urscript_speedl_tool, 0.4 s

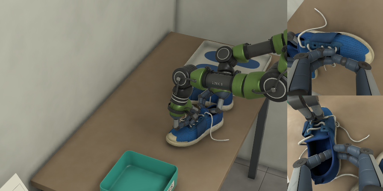R 223 1158 1477, -58 75 -33, -49 1 87, 1, tips 0 -10 128, 12 5 129, -12 10 131. L 156 1150 1392, 32 91 26, -73 42 -54, 0, tips 0 -1 126, 12 -9 129, -12 -8 129. Base. Camera 1213, -1 59 81, 100 1 0

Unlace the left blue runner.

speedl(in_tool([0.000, 0.001, 0.000, 0.00, 0.00, 0.00]), a=5) # right
rq_move(254) # right
set_thumb([0.000, 0.000, 0.000]) # right
set_index([0.000, 0.000, 0.000]) # right
set_middle([0.000, 0.000, 0.000]) # right
speedl(in_tool([0.008, 0.000, -0.012, -0.01, -0.27, 0.01]), a=5) # left
rq_move(254) # left
set_thumb([0.000, -0.003, -0.002]) # left
set_index([0.000, 0.002, 0.000]) # left
set_middle([0.000, 0.002, 0.001]) # left
set_base([0.000, 0.000, 0.000])
